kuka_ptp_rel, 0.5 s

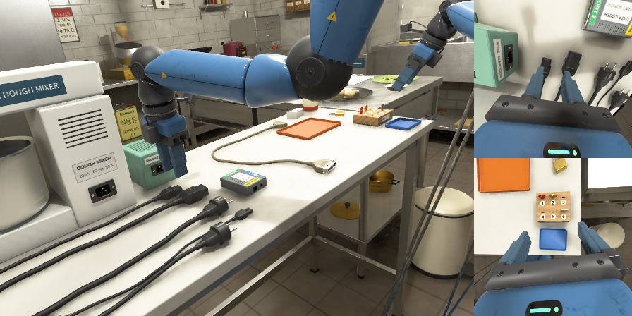R joints 32 -14 124 22 -87 135, 408 -325 134, 50 13 -86, 27 -96 1, 94. L joints 29 16 85 5 -98 71, 493 421 75, 8 -6 -100, -99 -16 -7, 37. Torso joints 802. Base. Camera -146 656 343, 79 -49 -37, -56 -82 -11

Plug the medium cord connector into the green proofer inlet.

R: PTP_REL {A1 -0.09, A2 0.01, A3 0.00, A4 -0.05, A5 0.02, A6 0.08}
L: PTP_REL {A1 1.21, A2 3.42, A3 -6.16, A4 0.33, A5 -0.60, A6 -2.88}
